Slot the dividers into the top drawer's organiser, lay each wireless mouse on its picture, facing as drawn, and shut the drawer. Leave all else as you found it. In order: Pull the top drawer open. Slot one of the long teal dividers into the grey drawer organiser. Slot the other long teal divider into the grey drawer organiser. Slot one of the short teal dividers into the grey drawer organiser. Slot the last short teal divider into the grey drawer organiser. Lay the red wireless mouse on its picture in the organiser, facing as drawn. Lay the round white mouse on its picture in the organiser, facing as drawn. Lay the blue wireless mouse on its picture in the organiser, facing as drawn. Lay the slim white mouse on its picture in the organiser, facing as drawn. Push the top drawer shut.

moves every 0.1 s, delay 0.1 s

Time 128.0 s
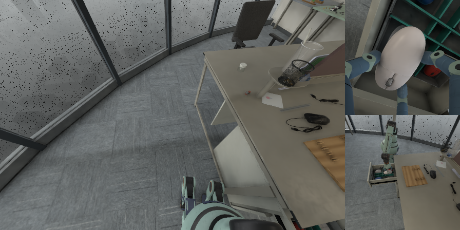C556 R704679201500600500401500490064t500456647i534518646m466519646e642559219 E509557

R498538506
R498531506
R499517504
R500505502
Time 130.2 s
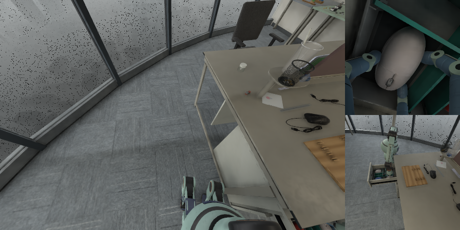C556 R703704204500600499400500490065t500456647i534518646m466519646e648576220 E509557

Rt500498500i502501500m498501500
Rt500497500i503501500m498501500
Rt500498500
Rt500498500
Rt500498500m497501499
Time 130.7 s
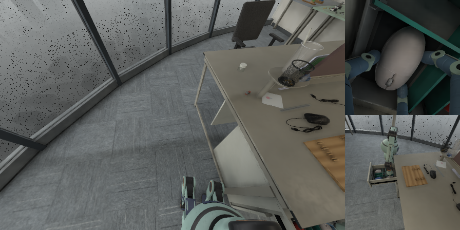C556 R703704204501600500400500490067t500455647i535519646m466519646e648576220 E509557

Rm497502499
Rt500497500i503502500
Ri504502500m496503500
R500496500
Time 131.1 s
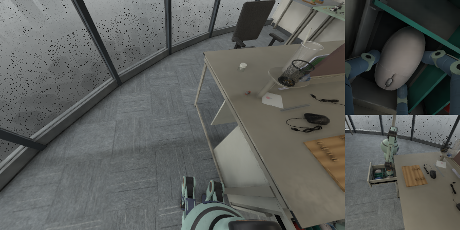C556 R704704204501600499400501490067t500455647i535519646m466519646e648576220 E509557

R500489500t500496500m495503500
R500479500m496503500
R500470500t500499500i500501500m499501500
R501461497t500502500i499500500m501499500
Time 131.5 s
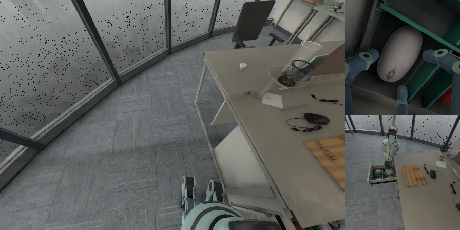C556 R703695204501600500400501490075t500451647i538520646m461522646e646570220 E509557

R501454493t500503500i500501500m501500500
R502447491t500503500i500501501m500500501
R501445493t500502500
R499444491
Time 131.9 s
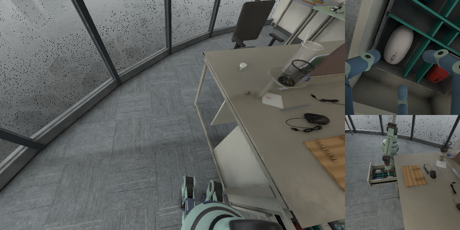C556 R704674201501600500400501490073t500454647i538522646m462522646e640554219 E509557

R494447485501499501500i500501500
R489460475502496501500
R484477467503492500500
R480490459504489500500
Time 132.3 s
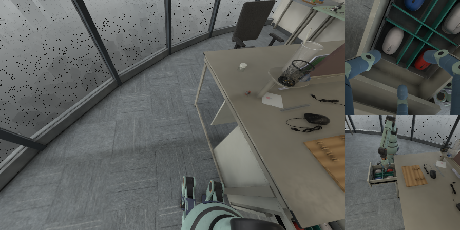C556 R699656191501600502401501484073t500455647i538522646m462522647e633542214 E509557

R476495452504488500500
R474497448504488500500
R474497448505488499500
R474497447505488499500
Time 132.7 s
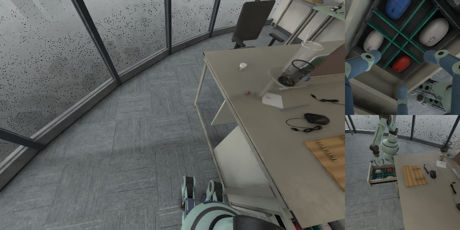C556 R688654170500600509406503467073t500455647i538522646m462522647e629539200 E509557

R473496446504488500500
R473497447504487500500
R473497446504487499500
R473497446504488499500
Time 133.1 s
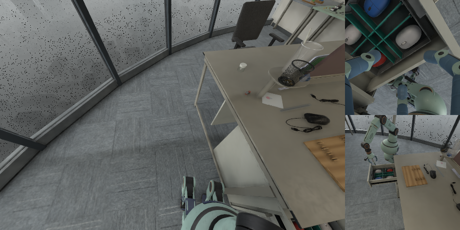C556 R676653147499599516414507450073t500455647i538522646m462522647e624540184 E509557

R473497446504488500500
R480498460503491500500
R490499480
R498499496500499500500
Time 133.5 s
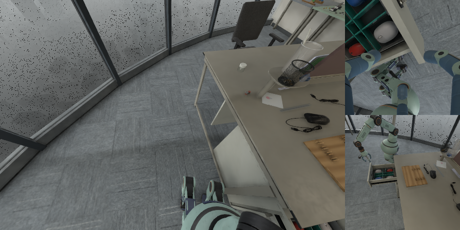C556 R667652130498598520421510440073t500455647i538522646m462522647e620544173 E509557

hold
hold
E493500
E474500
E445500
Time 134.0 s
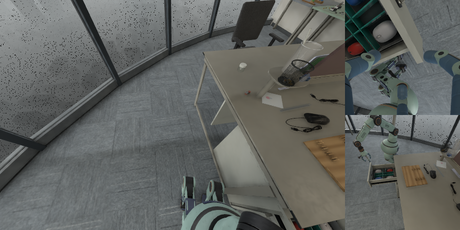C556 R668652133497598520422510439073t500455647i538522646m462522647e621544174 E508557

E413500
E385500
E362500
E349500
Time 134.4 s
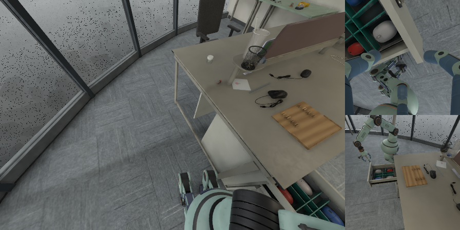C556 R693652200490598518450510414073t500455647i538522646m462522647e634544221 E487557

E347500
E354500
E370500
E396500
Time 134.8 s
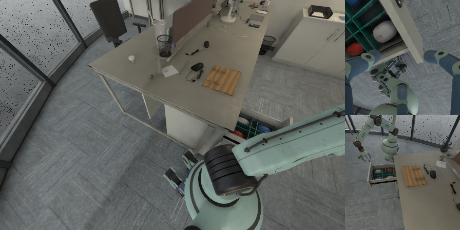C556 R667652332481598507519510402073t500455647i538522646m462522647e609544309 E445557

E429500
hold
hold
hold
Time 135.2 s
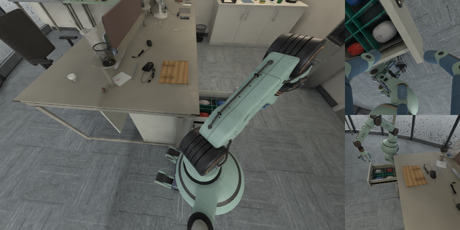C556 R639652367480598502541510410073t500455647i538522646m462522647e588544331 E432557

hold
hold
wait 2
R517516500500500506500
R534531499501500512500
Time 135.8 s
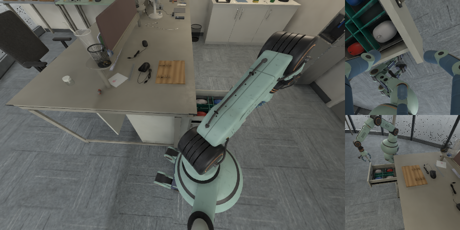C556 R639652369479598502542511410073t500455647i538522646m462522647e590548332 E431557

R539537498501500514500
R534532498501499512500
R523532498501499509500
R512535499501500506500
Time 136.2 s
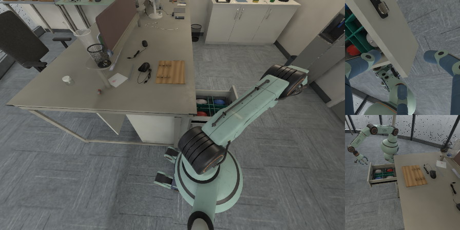C556 R653666368461592502540519410073t500455647i538522646m462522647e607581329 E431557

R502538500
R494538500
R490530501
R487519501500500500500
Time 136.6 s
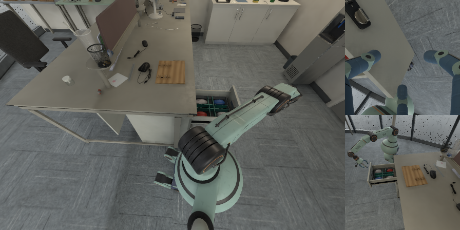C556 R653682367457590503539521411073t500455647i538522646m462522647e608594329 E431557

R486508501
R485502501
R479500502
R467500502
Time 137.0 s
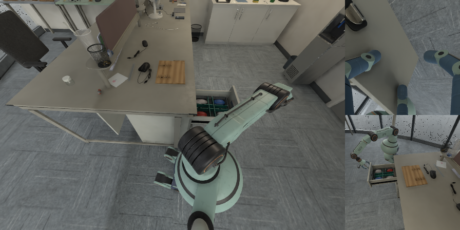C556 R647686368457590503539521410072t500456647i538522646m462522647e606586332 E431557

R457499502t500499500
R451499502t500498500m499500500
R449499503
R448499503t500497500
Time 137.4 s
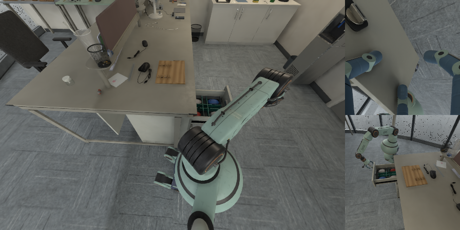C556 R629686369457590503539521410072t500457646i538522646m462522647e597570338 E431557

R448499503
R449499503m499500500
R449499503t500496500
R450500503
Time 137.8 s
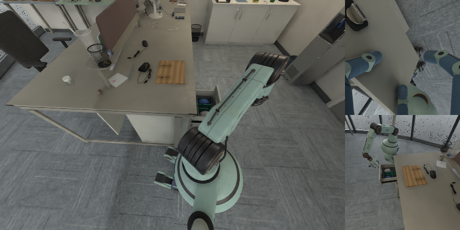C556 R607686371457590503539521410072t500457646i538522646m462522646e586560344 E431557

R451500503
R451500503t500496501
R455499503
R461499503
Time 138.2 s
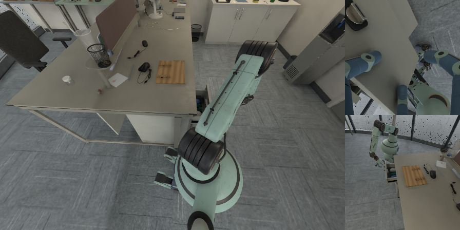C556 R586686372457590503539521410073t500456646i538522646m461522646e574554349 E431557

R467500503500500500500
R470500502
R473500501
R479500501
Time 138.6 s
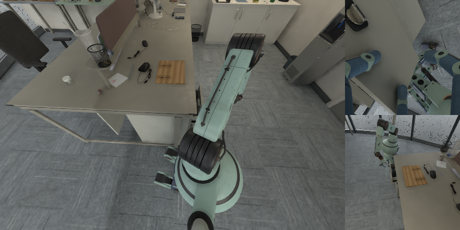C556 R571686374458590503539521410074t500454647i538522646m461522646e566551352 E431557

R484500501
R486500501
R486500501
R488500501t500498500
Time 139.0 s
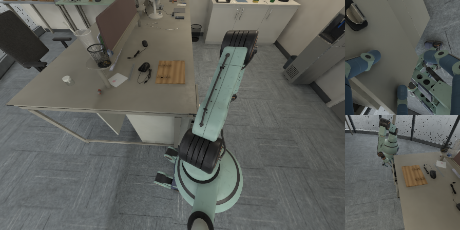C556 R565686374457590503539521410074t500454647i538522646m461522646e561550354 E431557

R490500501
R491500501t500499500
R491500501
R491500501
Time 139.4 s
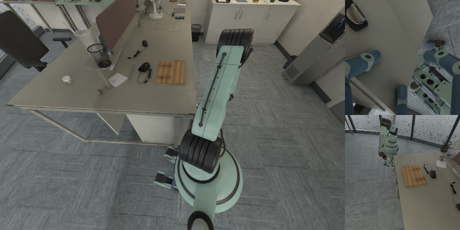C556 R560686374457590503539521410074t500454647i538522646m461522646e559550355 E431557

R493500500
R497500500t500501500
hold
hold
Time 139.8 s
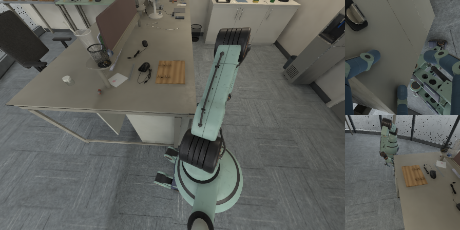C556 R559686375457590503539522411074t500454647i538522646m461522646e557549355 E431557

R512498499t500489500i511506500m489506500
R523496498t500486500i513507500m487508500
R526493497
R525488495
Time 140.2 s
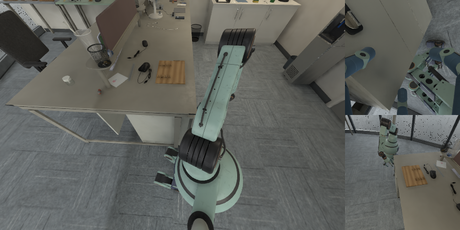C556 R566684374457590503539522411099t500442647i549528647m450529647e562549353 E431557

R522478491
R520469486
R519464482
R517464482
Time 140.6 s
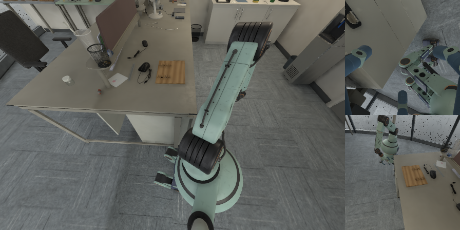C556 R575672368457590503539522411102t500441647i551529646m449530646e566540344 E431557

R517462482
R515466483
R510479489
hold
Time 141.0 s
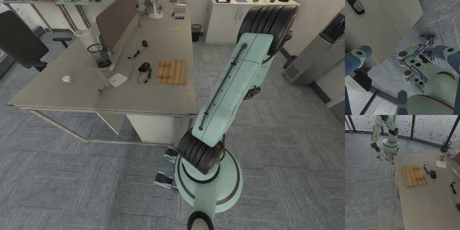C556 R581658361457590503539522411103t500441647i551529646m449530646e566530335 E431557

hold
R500500501
hold
hold
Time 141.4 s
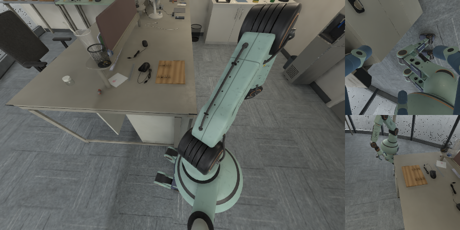C556 R581658361457590503539521410103t500441647i551529646m449530646e566530335 E431557

hold
hold
hold
hold
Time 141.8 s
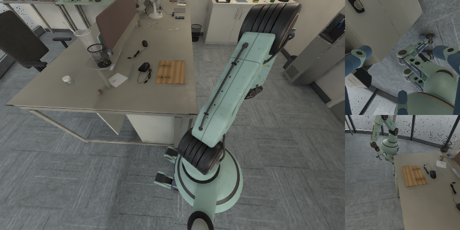C556 R581658361457590503539521410103t500441647i551529646m449530646e566530335 E431557

hold
hold
hold
hold
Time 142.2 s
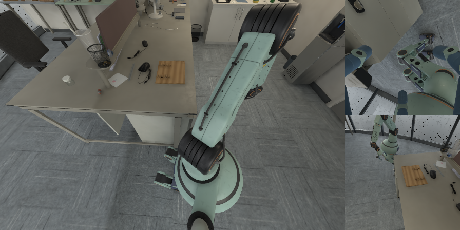C556 R581658361457590503539521410103t500441647i551529646m449530646e566530335 E431557

done
